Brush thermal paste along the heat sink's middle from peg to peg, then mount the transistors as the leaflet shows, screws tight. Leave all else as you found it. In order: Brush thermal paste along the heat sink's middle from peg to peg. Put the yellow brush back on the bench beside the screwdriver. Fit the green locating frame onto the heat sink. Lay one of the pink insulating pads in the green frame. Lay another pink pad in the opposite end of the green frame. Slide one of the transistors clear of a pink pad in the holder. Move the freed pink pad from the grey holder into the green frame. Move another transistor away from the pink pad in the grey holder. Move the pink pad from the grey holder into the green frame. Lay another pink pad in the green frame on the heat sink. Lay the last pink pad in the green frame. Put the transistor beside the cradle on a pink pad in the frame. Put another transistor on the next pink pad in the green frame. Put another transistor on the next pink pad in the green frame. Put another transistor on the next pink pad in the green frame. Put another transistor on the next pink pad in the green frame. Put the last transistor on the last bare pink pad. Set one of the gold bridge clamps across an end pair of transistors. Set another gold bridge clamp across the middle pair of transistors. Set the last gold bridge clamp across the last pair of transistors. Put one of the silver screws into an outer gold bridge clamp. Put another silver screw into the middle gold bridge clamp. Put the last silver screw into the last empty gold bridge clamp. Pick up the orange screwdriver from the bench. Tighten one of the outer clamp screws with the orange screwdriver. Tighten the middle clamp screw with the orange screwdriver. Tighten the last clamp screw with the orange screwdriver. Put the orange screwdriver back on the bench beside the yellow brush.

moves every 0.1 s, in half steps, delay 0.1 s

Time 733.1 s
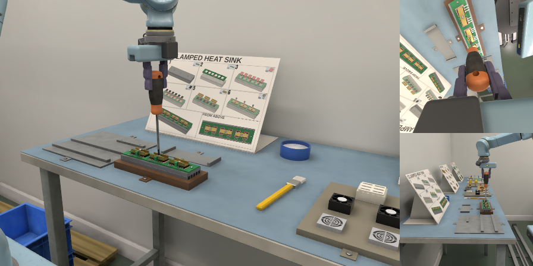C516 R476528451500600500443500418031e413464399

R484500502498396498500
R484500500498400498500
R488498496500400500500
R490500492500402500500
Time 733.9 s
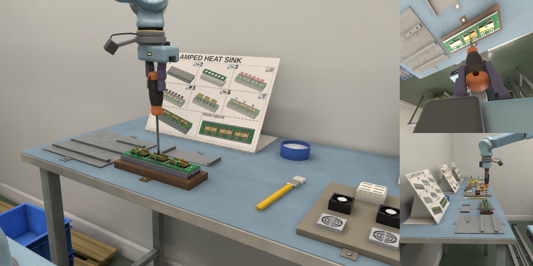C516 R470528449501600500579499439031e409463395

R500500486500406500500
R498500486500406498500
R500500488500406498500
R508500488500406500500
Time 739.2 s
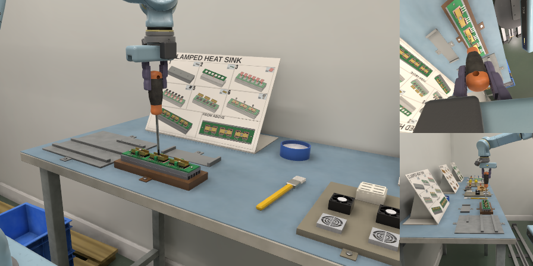C516 R476528450500600500435500424031e413464399

R488500500500398500500
R484500496500398498500
R486500498498400498500
R490500498498400500500
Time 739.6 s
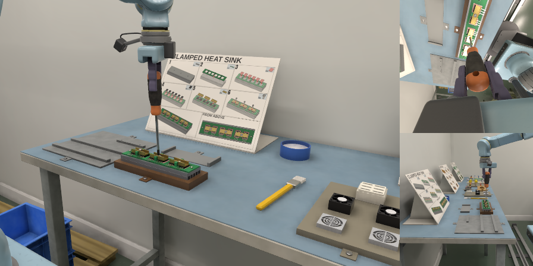C516 R473528451501600500507500400031e411463398

R492500490500402500500
R492500490500402500500
R492498488500404498500
R494500490498406498500
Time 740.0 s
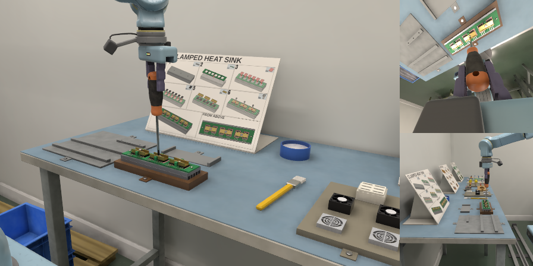C516 R471528449500600500573500431031e410463396

R496500486500404498500
R502500488500406500500
R504500488500408500500
R504500490498406498500
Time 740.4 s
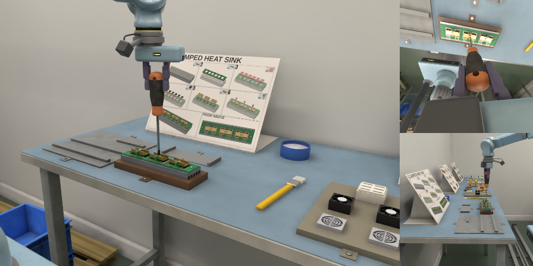C516 R471528446500600501600500496031e409462394

R506498488500406498500
R510500490500404500500
R510500492500406500500
R508500496498406498500
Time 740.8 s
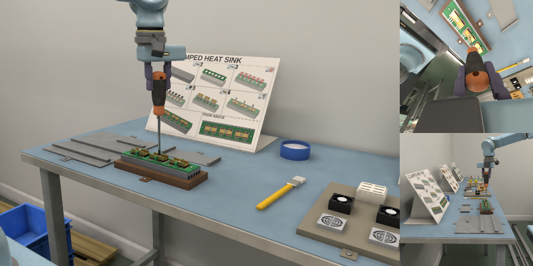C516 R472528444500600501578500563031e409462393

R510500494500406498500
R514500498500406500500e516504496
R512502500500428500500
R506508500500466500500
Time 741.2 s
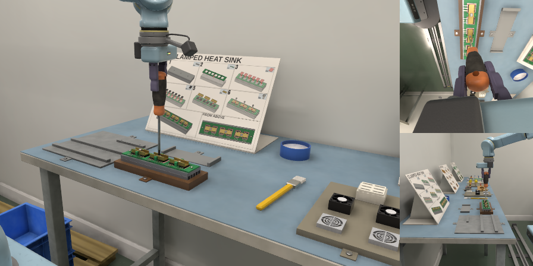C516 R475528443500600501519500598031e412463393

R494510500500512498500
R492510500500560500500
R486510502500588500500
R488508506498594502500
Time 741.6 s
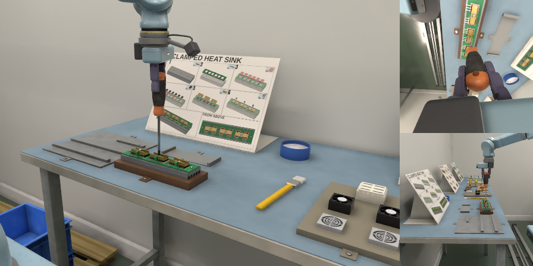C516 R474529443500600501539499592031e410463393

R488508506500594502500
R490508508500596502500
R492508510500596502500
R494508512500598502500
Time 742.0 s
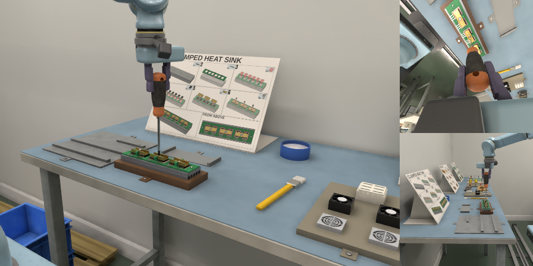C516 R471529445501600501590499544031e409463393

R496508514500596502500
R496508516500596500500
R500508512502596502500
R504508512502596502500
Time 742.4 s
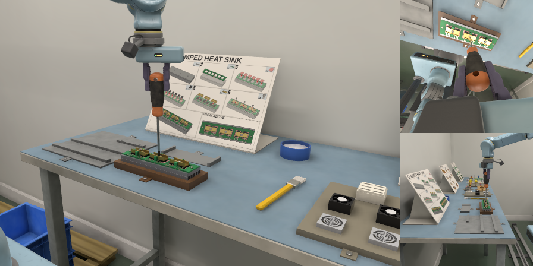C516 R470529448501600500597499474031e409463394

R506508512502596502500
R506508514500596500500
R508508510502598500500
R514508508502600502500
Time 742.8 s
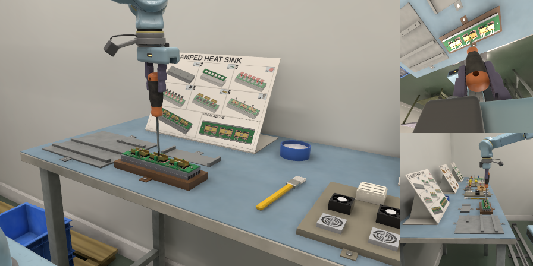C516 R471529450501600499555499417031e411463397

R516508506502600502500
R514508508500602500500
R512508504500602498500
R516508498502604500500
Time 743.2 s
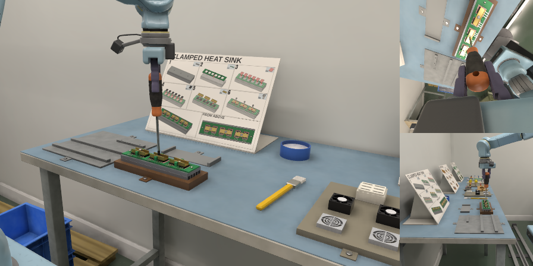C516 R474529451500600499484499401031e413464399

R516508496502606500500
R514508492502606500500
R510508488502604498500
R512508488500606500500
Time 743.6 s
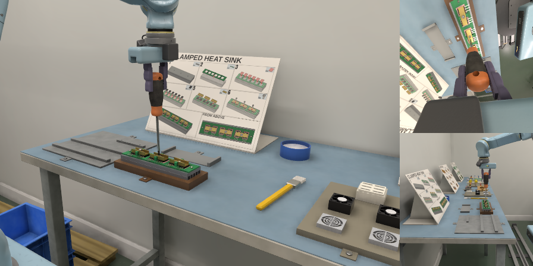C516 R477529450499600500419499441031e413464400

R508508488500606500500
R504508486500604500500
R498508486500596498500
R500508492498562500500
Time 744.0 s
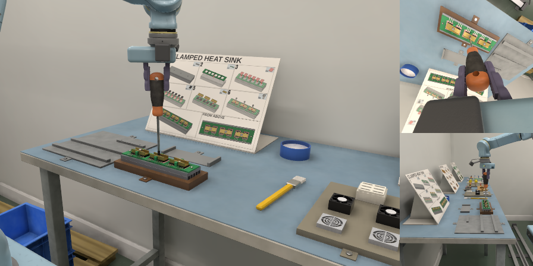C516 R478529447499600501401499514031e412464400

hold
R502508500
hold
R500506500
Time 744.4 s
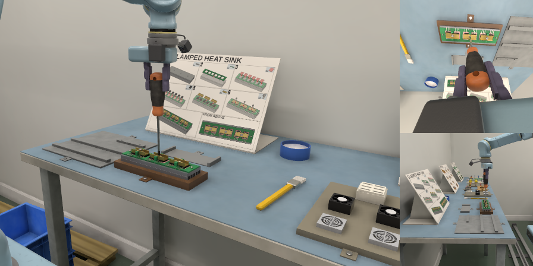C516 R478529447499600500405499532031e412464400

R500500502
R502492504498496500500
R498492506500460498500
R496496510500420498500
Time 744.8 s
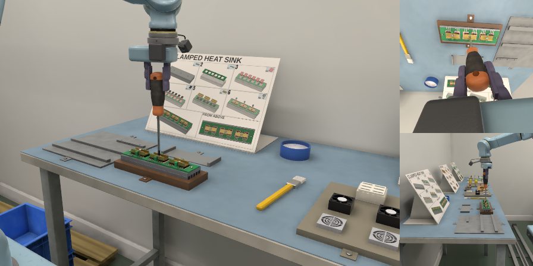C516 R478528447499600500404499527031e412464400

R498500512500400500500
R496502514498398500500
R492502512498396500500
R490500508500398500500
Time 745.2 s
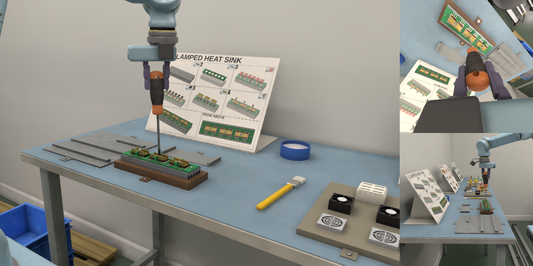C516 R477528449500600500407500463031e413464400

R490500506500398500500
R484500502500398498500
R484500502498398498500
R488500500498400500500
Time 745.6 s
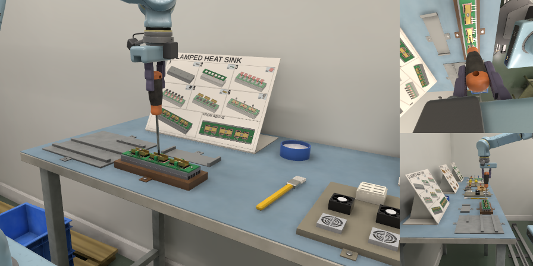C516 R474529451500600500469500405031e412464399

R490500496500402500500
R490500492500402500500
R488498490500402498500
R490500494498402498500
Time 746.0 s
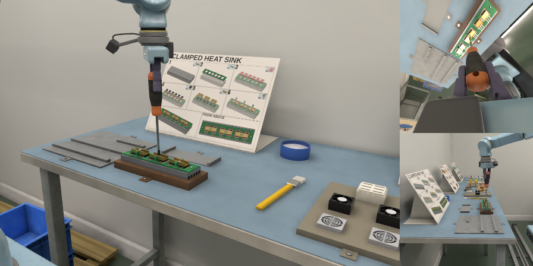C516 R472528450500600500541500409031e410463397

R492500492498402498500
R498500488500406500500
R498500486500404500500
R502500486500404500500
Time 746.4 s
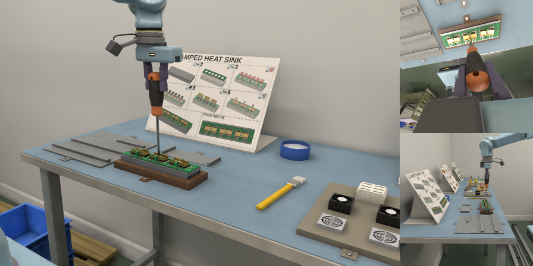C516 R471528448500600500592500460031e409463395

R502500488500406498500
R504500488500406498500
R504498490498406498500
R508500492498404500500
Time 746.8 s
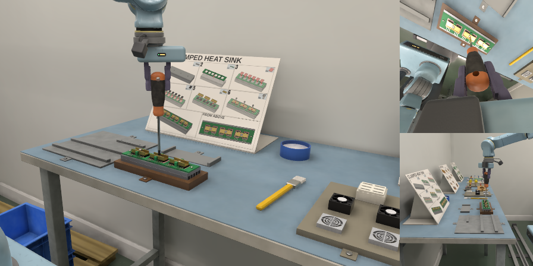C516 R471529445500600500595499531031e409463394

R510500492500406500500
R512500494500406500500
R510500496500404498500
R512500498500406498500e514502496
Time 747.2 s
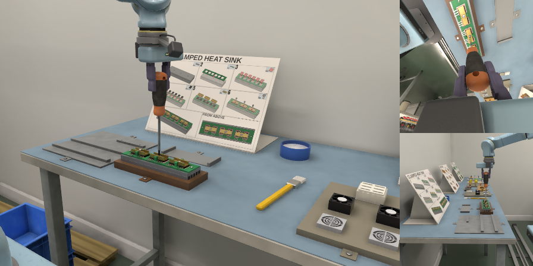C516 R473529444500600500552500586031e410463394

R512502498500428500500
R506508500500466500500
R498512500500512500500
R492510500500558500500
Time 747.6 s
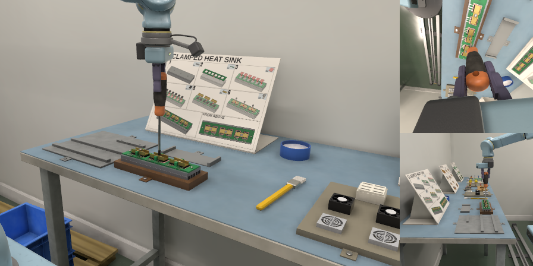C516 R475529443499600501514499599031e412463393

R486510502500586500500
R484508506498596500500
R488508506500598502500
R490508510500596502500
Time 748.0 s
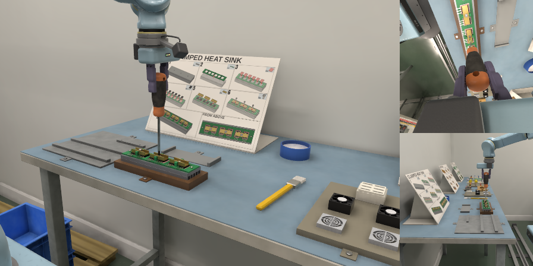C516 R472529444501600501569499572031e409463393

R492508510500596502500
R494508512500596502500
R496508512502596502500
R498508516500596502500
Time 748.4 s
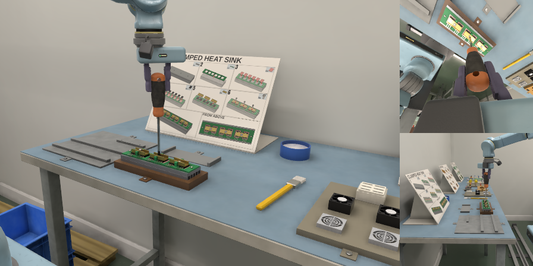C516 R471529446501600500600499509031e409463394

R502508516500598502500
R500508514502596500500
R504508512502596500500
R510508512502598502500
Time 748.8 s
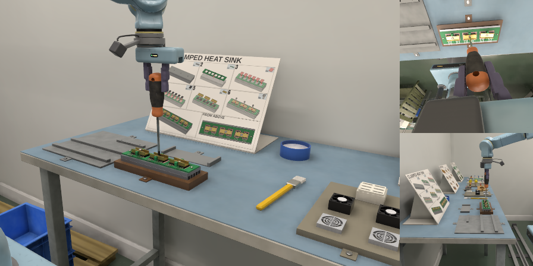C516 R471529449501600500581499442031e410463396

R512508510502600502500
R512508508502602500500
R512508506502602500500
R514508504502600500500
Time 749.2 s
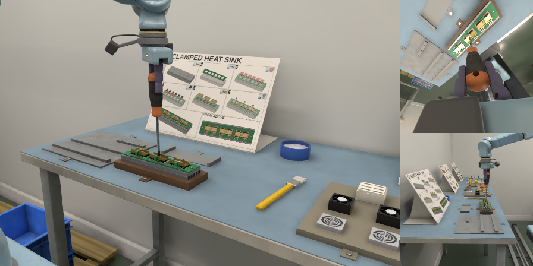C516 R473529451500600499520499402031e412464398

R512508502502602498500
R516508500500606500500
R516508498500606500500
R516508494500606500500
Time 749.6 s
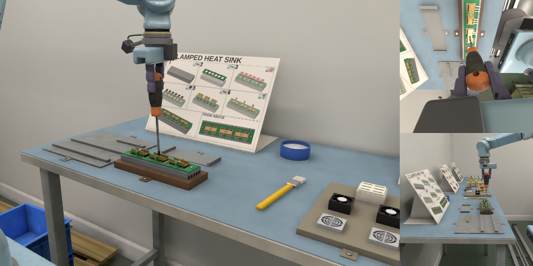C516 R476529451499600499447499415031e414464400

R510508492500604498500
R510508490500604498500
R506508488500604498500
R506508486500606500500
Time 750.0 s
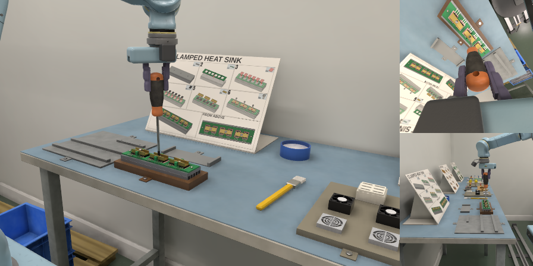C516 R478529449499600499403499477031e413464401

R504508486500598500500
R502508490500562500500
R498508494500524498500
hold
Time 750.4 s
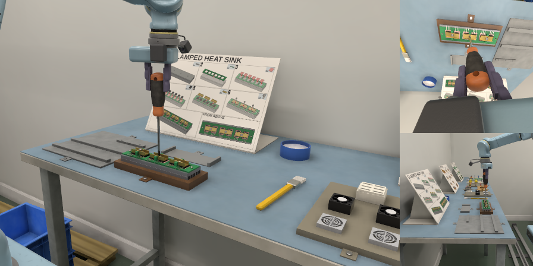C516 R478529447499600501405499532031e412464400

hold
R500500502
R498492504498496498500
R498492508498460498500
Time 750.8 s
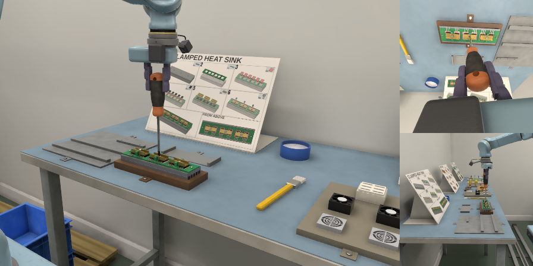C516 R478529447499600500405499532031e412464400

R500496514498420500500
R498500514498402500500
R494502510500398500500
R490500510500398500500
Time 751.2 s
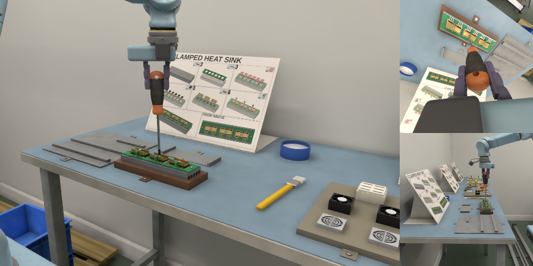C516 R477528449500600499404500473031e413464400

R492502508500398500500
R490500504500398500500
R484500502500398498500
R484500504498398498500
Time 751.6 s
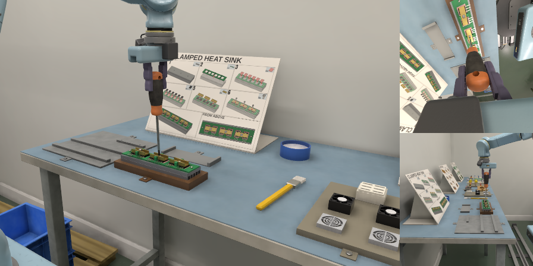C516 R475528451500600500449500414031e412464399

R488500500498398500500
R490500498498400500500
R486500492500402498500
R488500490500402498500
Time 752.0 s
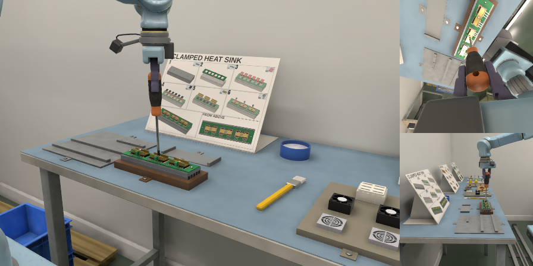C516 R472529450501600499523499403031e410463397

R494500490500402500500
R496500492498402500500
R496500492498406500500
R496500486500406498500
